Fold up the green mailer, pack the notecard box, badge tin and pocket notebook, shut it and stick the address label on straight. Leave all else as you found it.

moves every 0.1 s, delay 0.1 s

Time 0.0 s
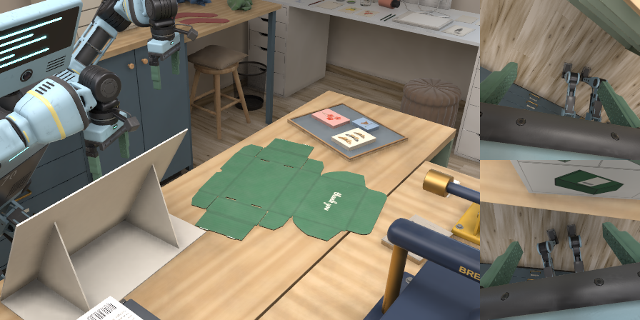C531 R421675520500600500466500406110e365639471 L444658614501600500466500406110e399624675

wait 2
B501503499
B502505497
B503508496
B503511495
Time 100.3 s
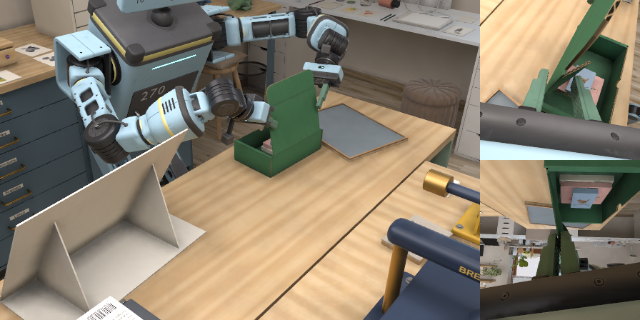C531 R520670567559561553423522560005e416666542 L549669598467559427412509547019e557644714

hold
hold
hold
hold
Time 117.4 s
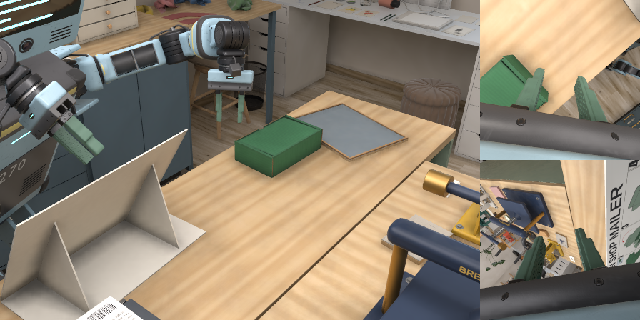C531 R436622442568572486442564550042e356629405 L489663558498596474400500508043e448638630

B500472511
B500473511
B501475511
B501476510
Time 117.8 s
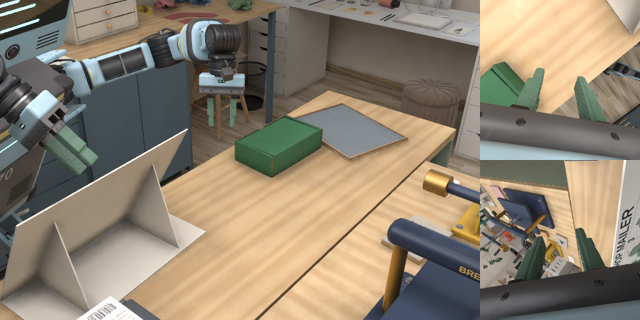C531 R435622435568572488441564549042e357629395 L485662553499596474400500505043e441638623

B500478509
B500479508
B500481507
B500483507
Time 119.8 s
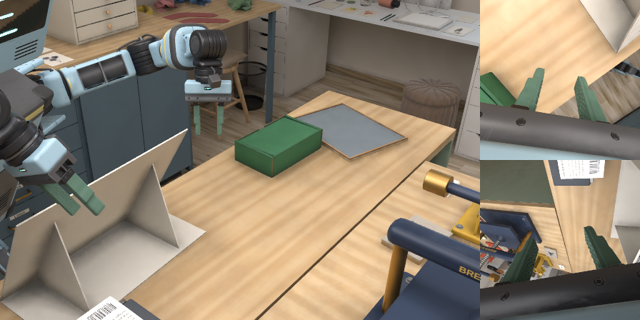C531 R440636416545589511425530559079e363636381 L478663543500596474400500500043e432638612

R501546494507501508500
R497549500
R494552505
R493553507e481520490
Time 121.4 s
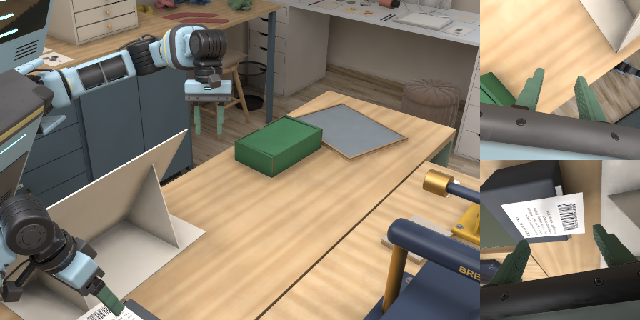C531 R439684416535592520424516563086e353656374 L478663543500596474400500500043e432638612

R504512496
R504502496
R504495497501501501500
R503492498502501502500
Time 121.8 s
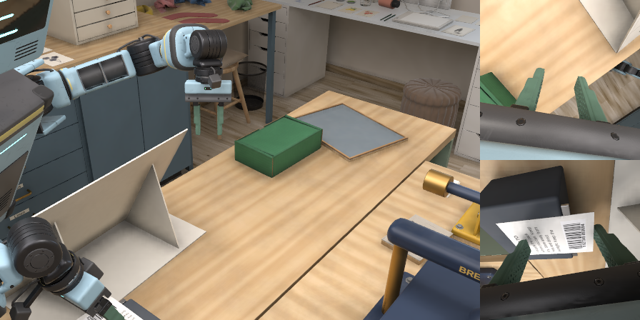C531 R440687415534592520424514563087e353657374 L478662543500596474400500500043e432638612

R504491497503500502500
R505492496503500502500
R505492497502500503500
R504492497502500503500
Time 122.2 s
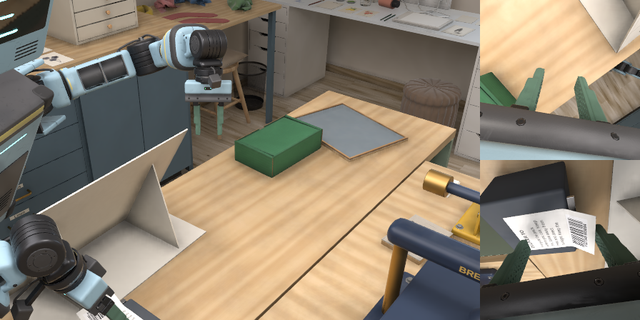C531 R442683413530592524423509563086e356656375 L478663543500596474400500500043e432638612

R505493496502500503500
R505494495502500503500
R504496497
hold
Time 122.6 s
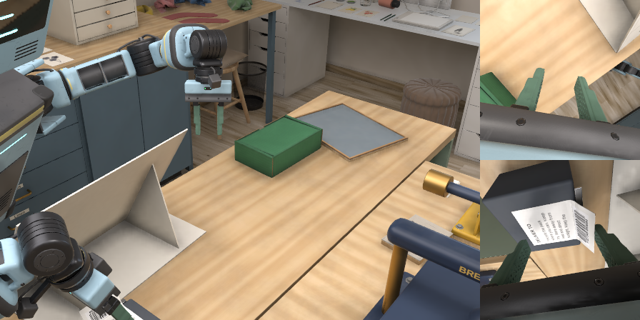C531 R444681412527593526423504564086e359655377 L478663543500596474400500500043e432638612

hold
hold
R499501501500500500460
R498501502500500500460
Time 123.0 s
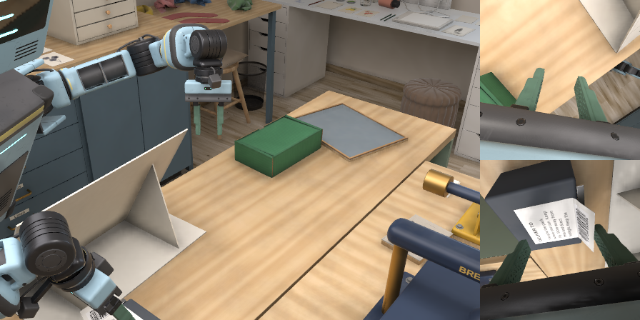C531 R444681412527593526423504564086e359655377 L478663543500596474400500500043e432638612

R496501503500500500460
R494501504500500500460
R494501505500500500460
R494502505500500500461
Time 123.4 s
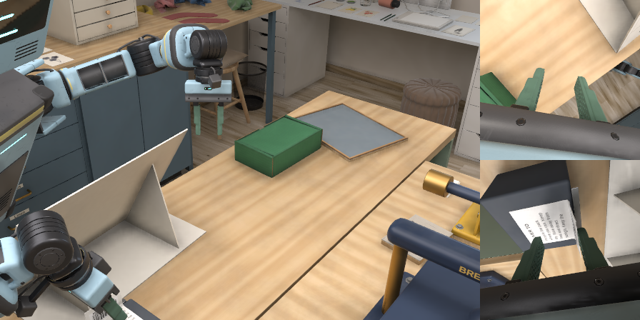C531 R442681413527593526423504564032e357655376 L478663543500596474400500500043e432638612

R494502505
R494501505
R498502501
R501499500
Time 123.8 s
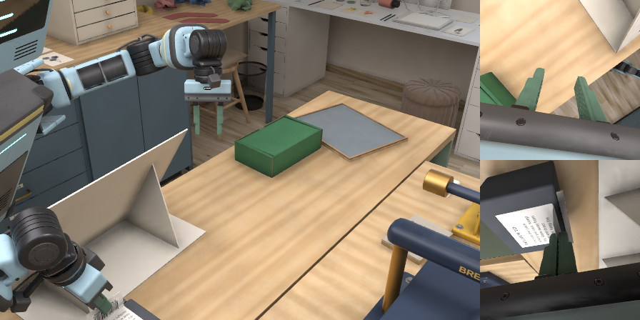C531 R439681415527593526423504564000e356655376 L478662543500596474400500500043e432638612

R503484498e503490501
R505466496
R505456496
R504455497500500499500
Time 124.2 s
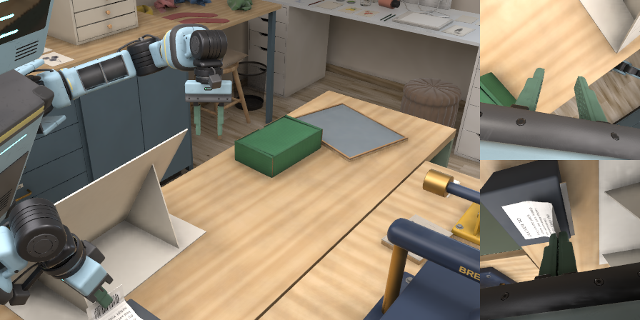C531 R441672414527593526423504564000e359650377 L478663543500596474400500500043e432638612

R504454499497500496500
R503453501494500492500
R500451505489499486500
R498450507486498482500
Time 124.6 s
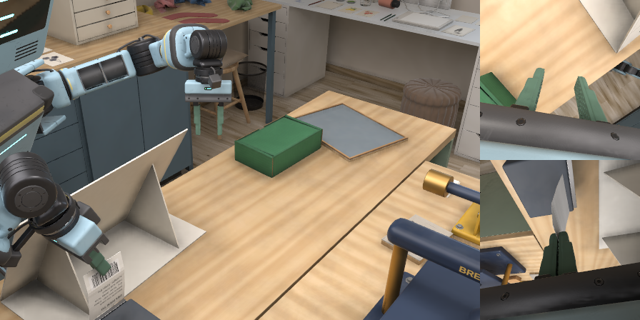C531 R442652414535591521424515563000e362641379 L478663543500596474400500500043e432638612

R498449508485498481500
R498449509485499481500
R498449509485499481500e495477503
R498449509485498480500
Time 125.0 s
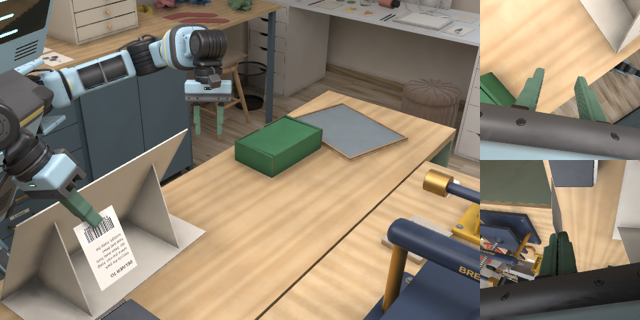C531 R441630418559581502431549554000e360632380 L478663543500596474400500500043e432638612

R497449509485498480500
R498453509486498482500
R499469506491499489500
hold
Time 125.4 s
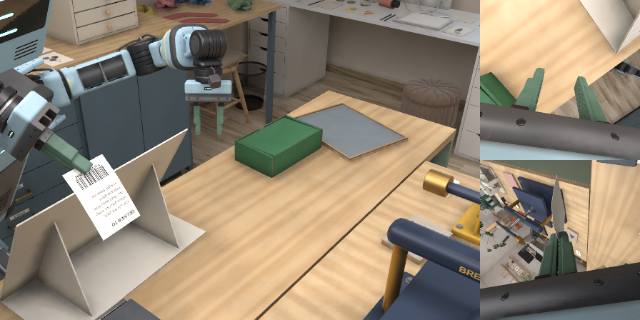C531 R440610421579561489447575539000e360626382 L478663543500596474400500500043e432638612

hold
R500501499500500500500
hold
B500501500
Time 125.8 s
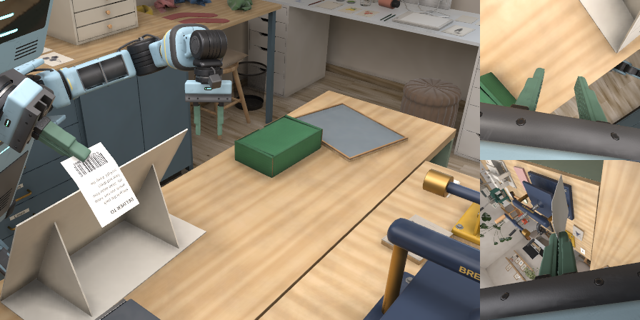C531 R440609421579560488448576538000e360626382 L478663543500596474400500500043e432638612

B500503499
B500506498
B501508498
B501510497
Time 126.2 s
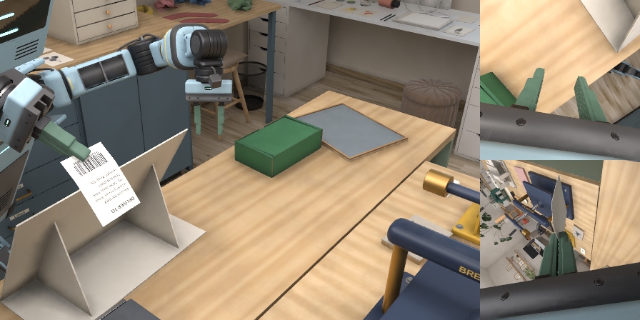C531 R440609423579560488448576538000e360626384 L479662544500596474400500500043e433638614

B501512496
B501514495
B501516495
B502519495
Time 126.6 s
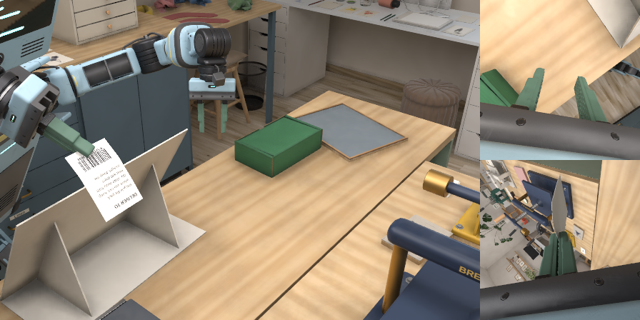C531 R441609427579560487449576539000e360626389 L481662548499596474400500501043e436638618

B502521494
R501500501 B502522493
B502524492
B502526492
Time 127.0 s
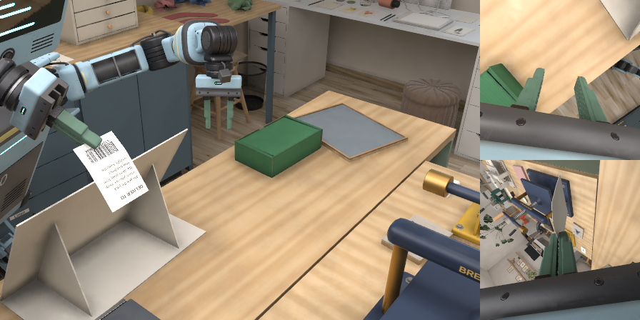C531 R443609433579560486449576540000e361626397 L485663553499596474400500503043e442638624

B502528491
B502530491
B503531490
B503532490
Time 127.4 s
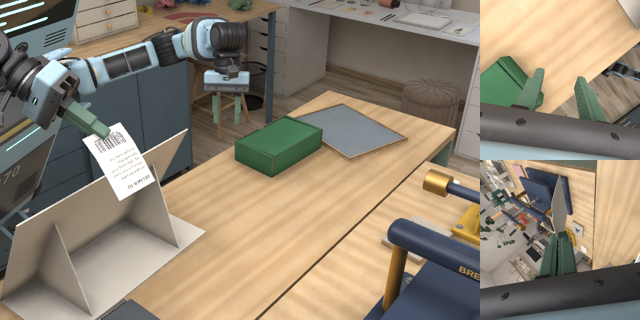C531 R445609441578560483450576541000e362626408 L490662560498596474400500506043e449638633

B503534490
B503535489
B503536489
B503537488
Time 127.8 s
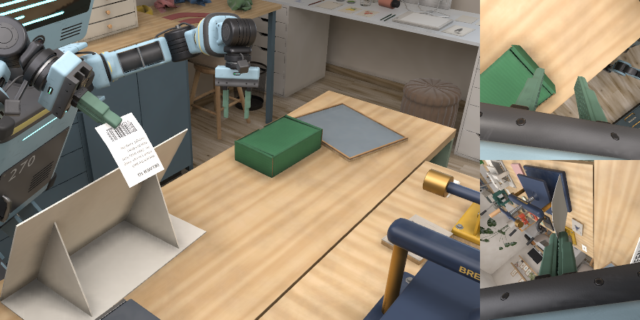C531 R448609452578560481452576543000e364626421 L498662570497596474400500509043e458638643

B503538488
B504539488
B504540488
B503540488
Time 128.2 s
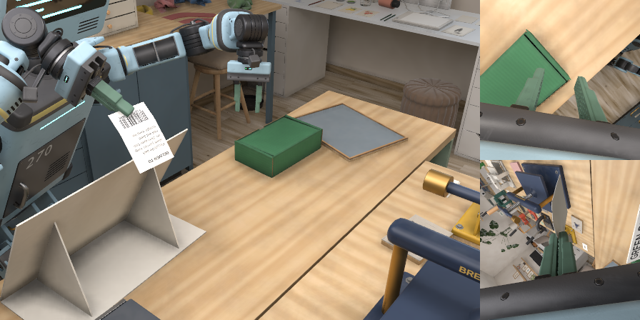C531 R451609462577560478453576544000e367626435 L505662578497596474401500512043e469638653

B503540487
B504541487
B504541487
B504541488
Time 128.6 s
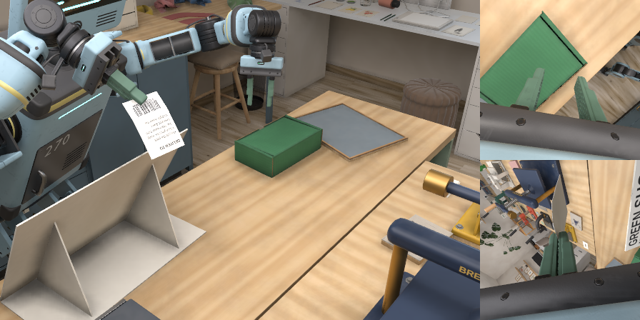C531 R455609473576560475455576546000e370626450 L513662587496596474401500516043e480638664

B503541488
B503541487
B503540487
B504540488
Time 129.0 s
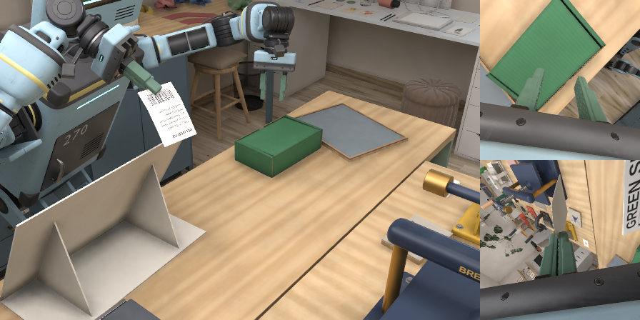C531 R460609487575560472457576548000e374626465 L523662598494596474402500521043e492638675

B504539488
B504538488
B503538488
B503537488
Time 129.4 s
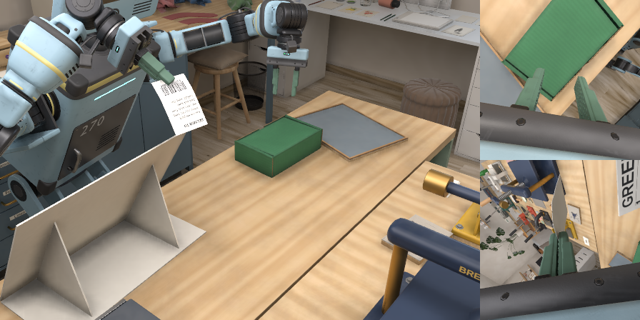C531 R465609496574560470459576549000e378626478 L531663605494596474403500524043e504638684

B503536489
B503535490
B503533490
B503532490
